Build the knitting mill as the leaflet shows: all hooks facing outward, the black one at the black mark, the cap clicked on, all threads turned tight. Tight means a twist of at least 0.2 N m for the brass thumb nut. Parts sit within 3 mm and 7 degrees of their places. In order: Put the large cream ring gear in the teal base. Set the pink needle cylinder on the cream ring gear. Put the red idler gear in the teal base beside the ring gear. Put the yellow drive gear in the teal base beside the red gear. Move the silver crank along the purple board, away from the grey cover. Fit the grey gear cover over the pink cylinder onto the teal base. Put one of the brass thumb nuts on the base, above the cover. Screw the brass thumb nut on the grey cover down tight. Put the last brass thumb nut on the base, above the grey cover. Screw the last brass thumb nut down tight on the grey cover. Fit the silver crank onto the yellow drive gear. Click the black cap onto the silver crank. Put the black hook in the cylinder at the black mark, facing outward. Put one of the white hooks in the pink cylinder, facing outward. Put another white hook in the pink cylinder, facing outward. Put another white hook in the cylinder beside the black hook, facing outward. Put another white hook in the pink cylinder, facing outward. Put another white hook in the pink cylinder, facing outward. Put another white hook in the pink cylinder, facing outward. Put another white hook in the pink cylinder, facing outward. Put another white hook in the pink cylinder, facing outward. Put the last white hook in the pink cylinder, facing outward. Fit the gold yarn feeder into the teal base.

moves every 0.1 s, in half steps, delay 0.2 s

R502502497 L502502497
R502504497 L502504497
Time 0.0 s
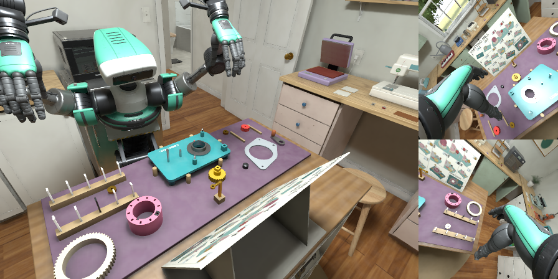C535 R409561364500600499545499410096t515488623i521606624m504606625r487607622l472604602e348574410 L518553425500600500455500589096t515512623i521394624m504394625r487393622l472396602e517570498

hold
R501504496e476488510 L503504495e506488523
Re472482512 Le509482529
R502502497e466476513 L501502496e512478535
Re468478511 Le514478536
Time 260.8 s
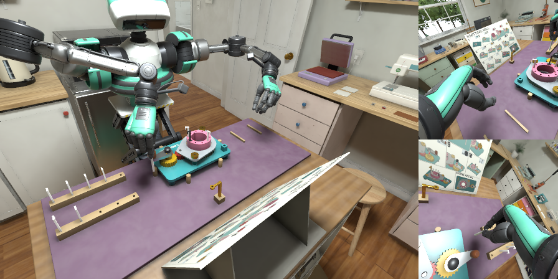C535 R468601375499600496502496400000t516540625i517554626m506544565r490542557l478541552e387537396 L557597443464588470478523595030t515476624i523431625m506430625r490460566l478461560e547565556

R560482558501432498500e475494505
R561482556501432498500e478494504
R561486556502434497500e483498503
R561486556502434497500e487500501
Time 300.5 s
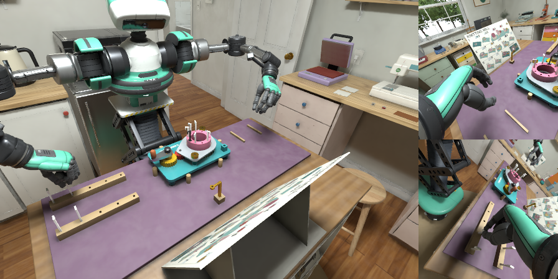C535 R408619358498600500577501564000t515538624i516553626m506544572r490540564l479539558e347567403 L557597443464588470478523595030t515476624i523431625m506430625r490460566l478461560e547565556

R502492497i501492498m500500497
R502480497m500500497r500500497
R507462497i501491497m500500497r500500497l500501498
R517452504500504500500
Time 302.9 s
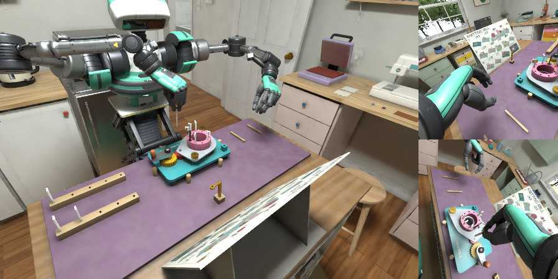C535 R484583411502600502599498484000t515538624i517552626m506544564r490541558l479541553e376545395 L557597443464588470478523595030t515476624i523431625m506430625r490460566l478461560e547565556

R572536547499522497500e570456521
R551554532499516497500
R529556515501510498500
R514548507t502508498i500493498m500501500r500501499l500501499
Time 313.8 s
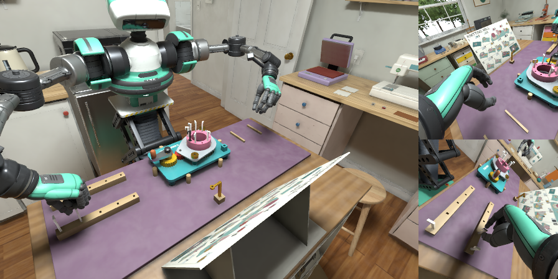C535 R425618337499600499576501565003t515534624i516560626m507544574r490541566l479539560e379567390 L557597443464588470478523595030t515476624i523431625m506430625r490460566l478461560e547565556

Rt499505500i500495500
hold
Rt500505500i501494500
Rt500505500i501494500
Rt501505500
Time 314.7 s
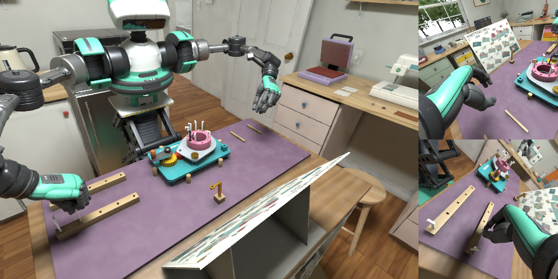C535 R425618337499600499576501565000t515539625i516554626m507544574r490541566l479539560e379567390 L557597443464588470478523595030t515476624i523431625m506430625r490460566l478461560e547565556

R501502491m500500497r500500497l501500497
R502492489m500500497r500500497
R502478489
R507462493500504500500t501509498m500500497r500500497l500501498
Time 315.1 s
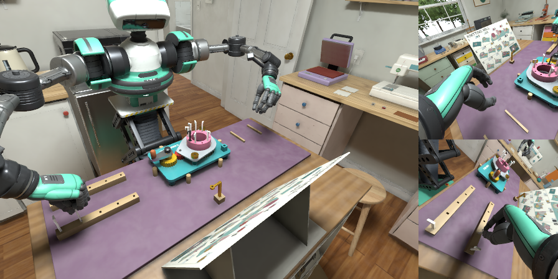C535 R425618337499600499576501565000t515539624i516553626m507544570r490540562l480539557e379567390 L557597443464588470478523595030t515476624i523431625m506430625r490460566l478461560e547565556

R515452503500510500500
R536454525501526498500e410470525
R558462550503544499500m500500497r500501499l500501499e393474533
R573470567504556498500e388484540
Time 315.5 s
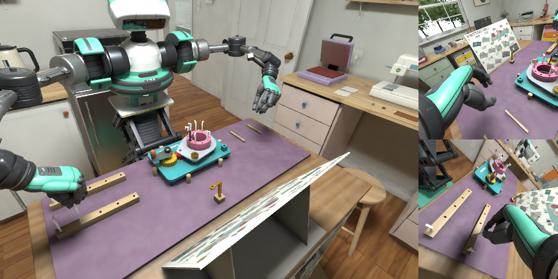C535 R426611337499600499578501563000t515539625i516553626m507544567r490540559l479540554e378565390 L557597443464588470478523595030t515476624i523431625m506430625r490460566l478461560e547565556

R580466571502562497500e396488542
R581468573502564497500r499501499l500501499
R584470572502564497500
R585470570502564497500
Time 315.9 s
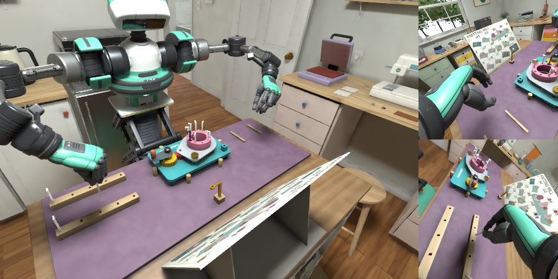C535 R439604349499600500595501532000t515539625i516554626m507544564r490541558l479541553e363561395 L557596443464588470478523595030t515476624i523431625m506430625r490460566l478461560e547565556

R582470571502564497500
R581470573502564497500e487472513
R581470573502564497500
R583470574502564497500
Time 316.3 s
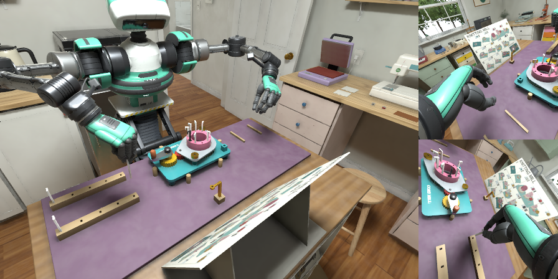C535 R455598364500600500599500488000t515539625i516554626m507544564r490542558l478541552e359559397 L557597443464588470478523595030t515476624i523431625m506430625r490460566l478461560e547565556

R582472571501564498500
R582470571501564498500e566432499
R582470571501564498500e586422506
R581472573501564498500e604420515
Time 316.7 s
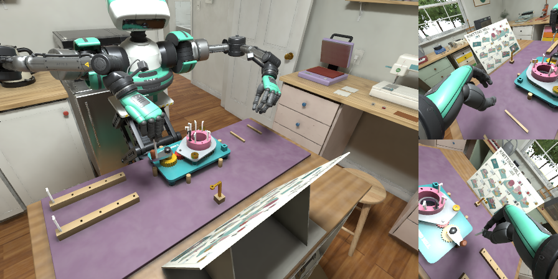C535 R471591379502600500585498447000t515539625i516554626m507544564r490542558l478541552e367550396 L557597443464588470478523595030t515476624i523431625m506430625r490460566l478461560e547565556

R584470572499564497500e617422527
R584474572498566499500e625428540
R584478572500566500500e634436556
R584494575500566500500e636452567
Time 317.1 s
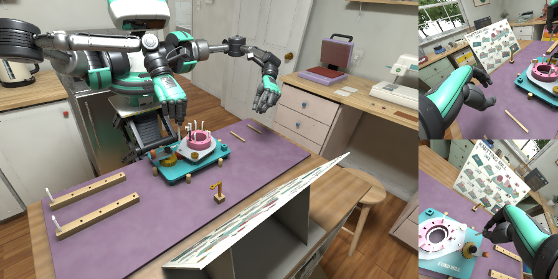C535 R487584394503600498554497416000t515539625i516554626m507544564r490542558l478541552e390536397 L557597443464588470478523595030t515476624i523431625m506430625r490460566l478461560e547565556

R581512573500562500500e632472573
R565538557500550500500e605492562
R547554537500534500500
R526556518499520497500
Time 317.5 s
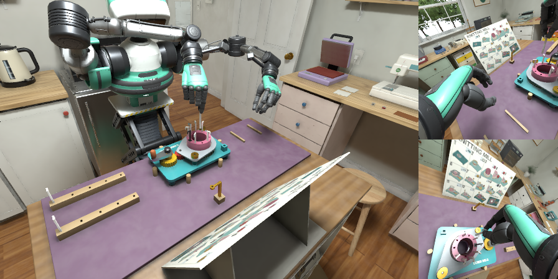C535 R503582409503600496511495401000t515539625i516554626m507544564r490542558l478541552e420528409 L557597443464588470478523595030t515476624i523431625m506430625r490460566l478461560e547565556

R514548507501510498500
R506534502
R504524501500500500500
R504514498
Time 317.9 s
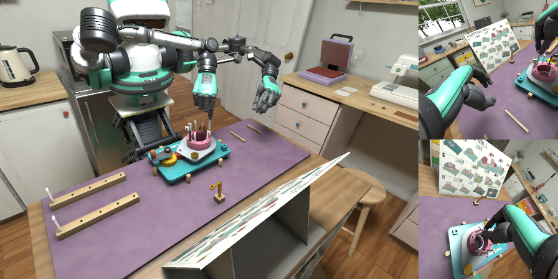C535 R510592414502600495494495400000t515539625i516554626m507544564r490542558l478541552e432532414 L557597443464588470478523595030t515476624i523431625m506430625r490460566l478461560e547565556

R504510498
hold
hold
hold
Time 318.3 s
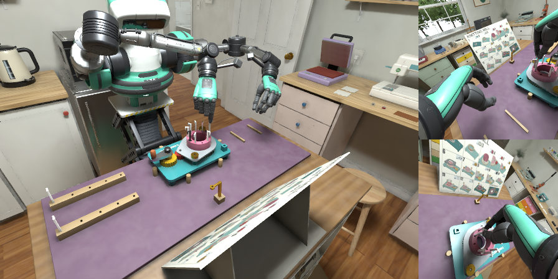C535 R510595415503600494494495400000t515539625i516554626m507544564r490542558l478541552e433534414 L557597443464588470478523595030t515476624i523431625m506430625r490460566l478461560e547565556

hold
hold
R503502499
R504502501
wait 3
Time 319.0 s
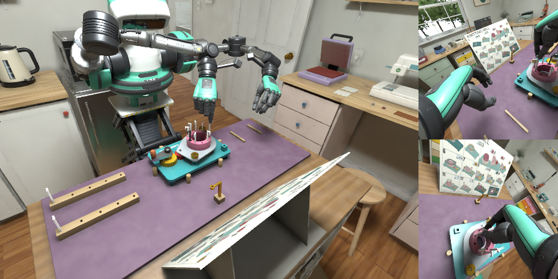C535 R510595415503600494494495400000t515539625i516554626m507544564r490542558l478541552e433534414 L557597443464588470478523595030t515476624i523431625m506430625r490460566l478461560e547565556

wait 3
R505504496503504502500
R507504497504506505500
R507506497504506505500
R504506498
R504508498
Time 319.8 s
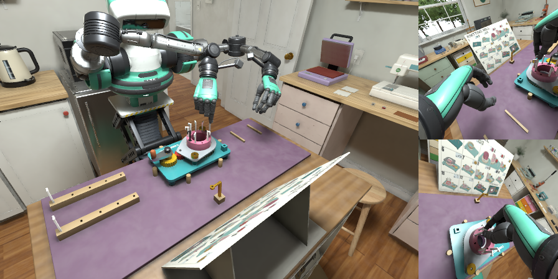C535 R510595415501600496492496400000t515539625i516554626m507544564r490542558l478541552e434534414 L557597443464588470478523595030t515476624i523431625m506430625r490460566l478461560e547565556

R502508497
R504510498
R504512498
R504512498
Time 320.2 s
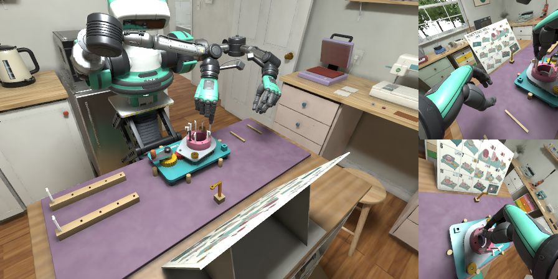C535 R510596415500600497491497401000t515539625i516554626m507544564r490542558l478541552e435535415 L557597443464588470478523595030t515476624i523431625m506430625r490460566l478461560e547565556

hold
hold
hold
R503510499
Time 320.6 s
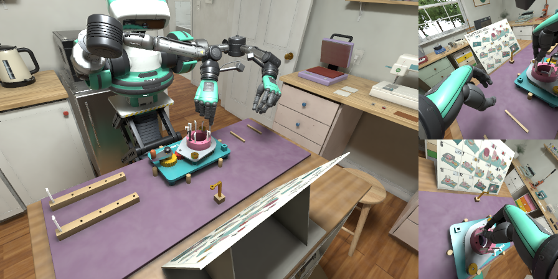C535 R510597415500600497491497401000t515539625i516554626m507544564r490542558l478541552e435536414 L557597443464588470478523595030t515476624i523431625m506430625r490460566l478461560e547565556

R503518499
R504528498
R504530498e495488504
R504526498
R503518499
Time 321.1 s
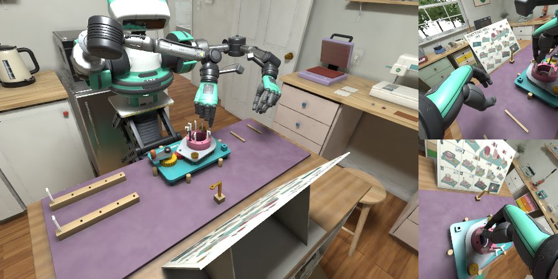C535 R510600415500600496491496401000t515539625i516554626m507544564r490542558l478541552e436537414 L557597443464588470478523595030t515476624i523431625m506430625r490460566l478461560e547565556

hold
Rt502509497i501492498
hold
hold
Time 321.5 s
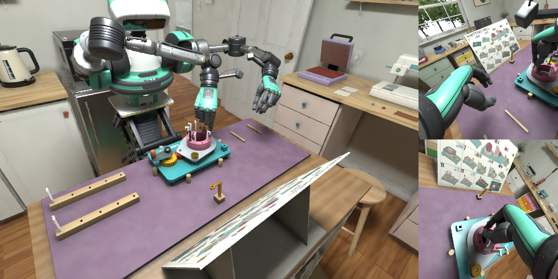C535 R510603415500600496491496401000t515539625i516554626m507544564r490542558l478541552e436537414 L557597443464588470478523595030t515476624i523431625m506430625r490460566l478461560e547565556

hold
Rt501505499i501496499
Rt500501500i500501500
Rt500499500i500502500
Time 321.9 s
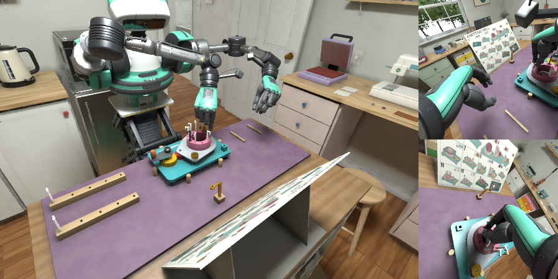C535 R510603415500600496491496401000t515539625i516554626m507544564r490542558l478541552e436537414 L557597443464588470478523595030t515476624i523431625m506430625r490460566l478461560e547565556

Ri499502500
Rt500499499i499504500
Rt500498499i499505500
Rt501494499i499511499m500499504r500500502l500499502
R504504498i499512498m500500506
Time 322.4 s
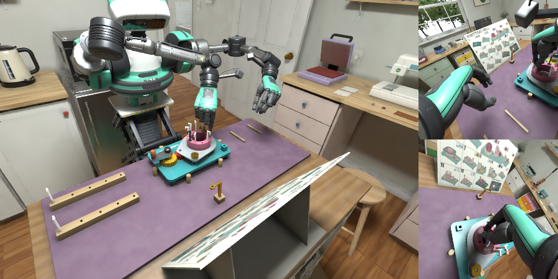C535 R510603415500600496491496401000t514537625i516553626m507544564r490542558l478541552e436537414 L557597443464588470478523595030t515476624i523431625m506430625r490460566l478461560e547565556

Rt500497500i499507498m500500506r500499506l501497504
Rt500501501i500501500m500500502
R504496498t500502500i500497501m500500502r500499505l501499503
R502486497m500500502r500499503l500500502
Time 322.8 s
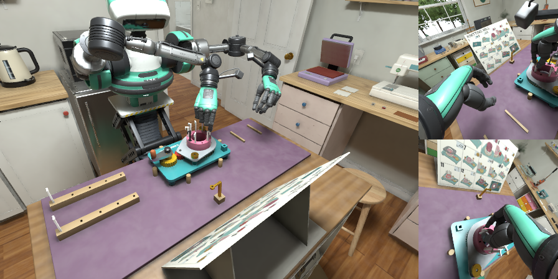C535 R510603415500600496491496401007t515532624i515563625m507544569r490541560l478540554e436537414 L557597443464588470478523595030t515476624i523431625m506430625r490460566l478461560e547565556

R495474489500502500500r500500502
R481466478500506500500i500499500m499500502l500500502
R461468461500510500500m499500502r500500501
R440480442502514501500
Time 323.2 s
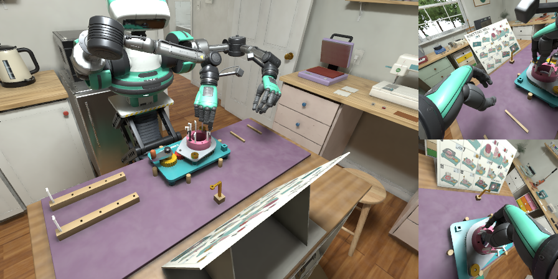C535 R510600414500600496490496401003t515534624i516560626m507544572r490540565l479539558e435536414 L557597443464588470478523595030t515476624i523431625m506430625r490460566l478461560e547565556

R426494427502518501500e420474465
R418504417503522499500m500500501e413478464
R417512416502524501500e411482468
R414516417502524501500e409488469
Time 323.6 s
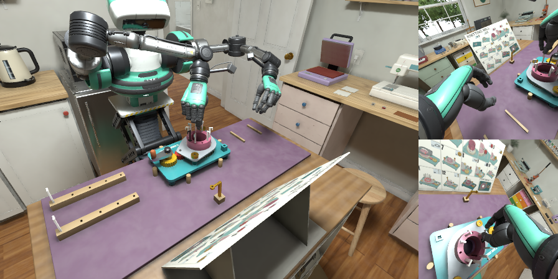C535 R498595404500600497481497402003t515534624i516560626m506544574r490540566l478539559e425533408 L557597443464588470478523595030t515476624i523431625m506430625r490460566l478461560e547565556

R416518418502522501500e410494472
R414518417502522501500e408498476
R414520417502522501500e409502481
R415520415502522501500e408504485
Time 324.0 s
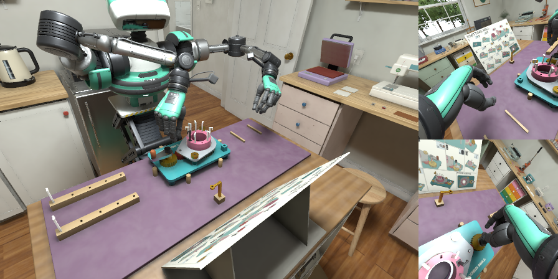C535 R481598388500600498466498406003t515534624i516560626m506544574r490540566l478539559e410533401 L557596443464588470478523595030t515476624i523431625m506430625r490460566l478461560e547565556

R417518416502522501500e410506489
R417518416502522501500e412508493
R414518417500522500500e416512496
R414520417500524500500e416516498
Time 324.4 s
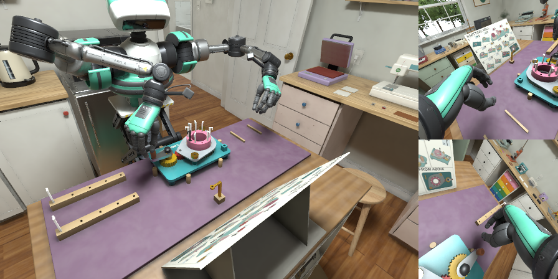C535 R463601372499600499452499412003t515534624i516560626m506544574r490540566l478539559e395536397 L557597443464588470478523595030t515476624i523431625m506430625r490460566l478461560e547565556

R415518415500524500500e421516502
R415520415502522501500e422528500
R413518414501522503500e424534501
R413520414499522502500e429530505
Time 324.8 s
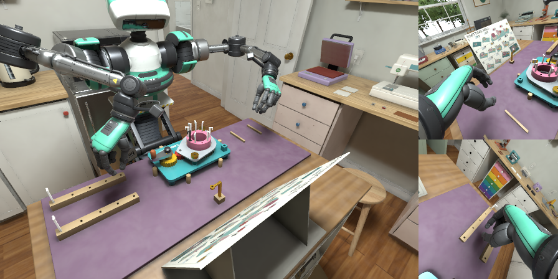C535 R445604356500600500439500421003t515534624i516560626m506544574r490540566l478539559e383541395 L557597443464588470478523595030t515476624i523431625m506430625r490460566l478461560e547565556

R417520419500522500500e436534505
R424516424500520500500e443532505
R436520434500516500500e452526506
R453522448499512502500e460512509
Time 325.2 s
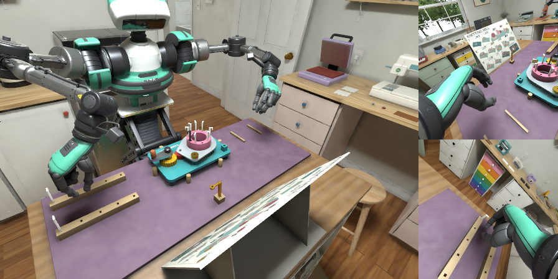C535 R427608340500600501428500431003t515534624i516560626m506544574r490540566l478539559e375548394 L557596443464588470478523595030t515476624i523431625m506430625r490460566l478461560e547565556

R471526468500508500500
R488524482
R498520492
hold
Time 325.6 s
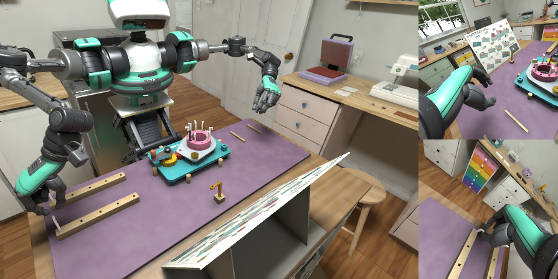C535 R416611330500600501421501438003t515534624i516560626m506544574r490540566l478539559e372552393 L557596443464588470478523595030t515476624i523431625m506430625r490460566l478461560e547565556

R502504497
hold
hold
hold
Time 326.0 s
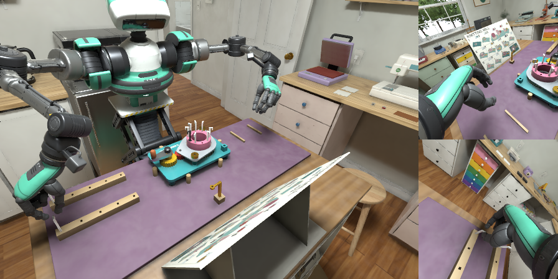C535 R416614329500600501421501438003t515534624i516560626m506544574r490540566l478539559e372553393 L557597443464588470478523595030t515476624i523431625m506430625r490460566l478461560e547565556

hold
R502504494
R501504491
hold
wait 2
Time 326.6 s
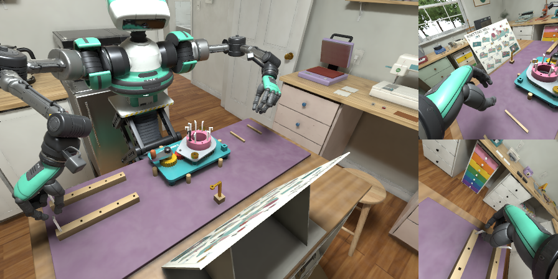C535 R416614329500600501421501438003t515534624i516560626m506544574r490540566l478539559e372553393 L557597443464588470478523595030t515476624i523431625m506430625r490460566l478461560e547565556

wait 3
R502510497
R502516497499500502500
R502522497e469512506
R502524497e467516506
R501522496
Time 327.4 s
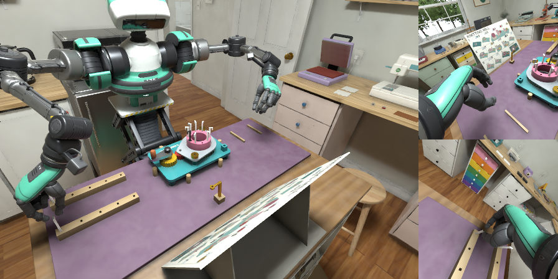C535 R416615329499600500421500438003t515534624i516560626m506544574r490540566l478539559e372553393 L557597443464588470478523595030t515476624i523431625m506430625r490460566l478461560e547565556

R502516494
hold
R502506497502500501500
hold
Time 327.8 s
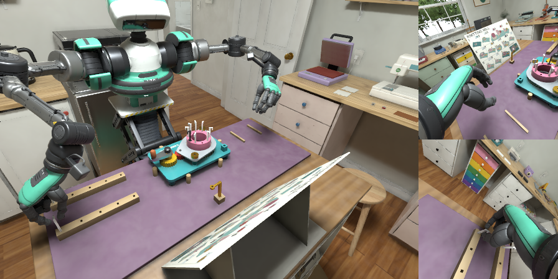C535 R416619329499600500421500438003t515534624i516560626m506544574r490540566l478539559e372556393 L557597443464588470478523595030t515476624i523431625m506430625r490460566l478461560e547565556

R501504496
hold
Rt500504500i501495500
hold
Ri501494500
Rt500504500i501494499
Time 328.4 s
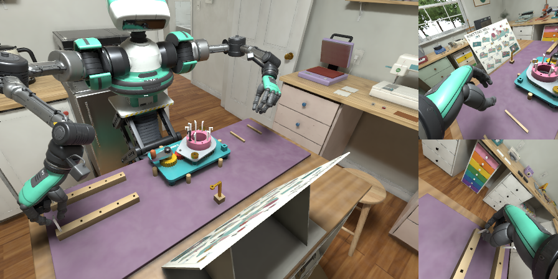C535 R416619329499600501421500438000t515535624i516558626m506544574r490540566l478539559e372556392 L557597443464588470478523595030t515476624i523431625m506430625r490460566l478461560e547565556

hold
Rt500501499i500498499
Rt500505498i500494498m500500498r500500498l500501499
Rt501506497i501493497m500500497r500500497l501500497
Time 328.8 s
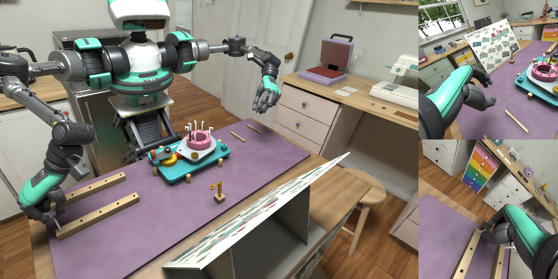C535 R416619329499600501421500438000t515538625i517554626m506544574r490540566l478539559e372556392 L557597443464588470478523595030t515476624i523431625m506430625r490460566l478461560e547565556

Ri501493498l501501497
Rm500500497r500500497
Rm500500497r500500497l501501498
Rm500500497l500500498
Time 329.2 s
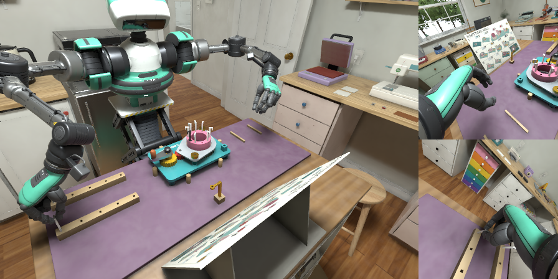C535 R416619329499600501421500438000t515538624i517553625m506544571r490540563l479539557e372556392 L557597443464588470478523595030t515476624i523431625m506430625r490460566l478461560e547565556

Rm500500497r500500497l500500498
R503502495
R503492495m500500497r500501498l500501498
R503480495
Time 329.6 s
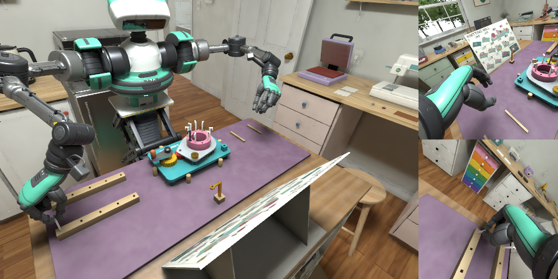C535 R416619329499600501421500438000t515538624i517553625m506544568r490540560l479540554e372556392 L557597443464588470478523595030t515476624i523431625m506430625r490460566l478461560e547565556

R506464499500496500500
R513454506499490502500m500501499r500501499l500501499
R535458524499472502500
R555468543499454502500
